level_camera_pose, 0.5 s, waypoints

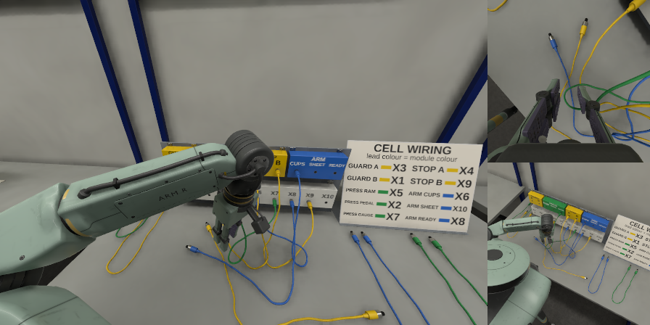R -41 358 283, -20 97 11, 69 7 72, 30. Base. Camera 482, 0 46 89, 100 0 0
R490589321480597511569507572030 B500500500

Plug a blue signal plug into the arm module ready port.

R465607330483598507535499594030
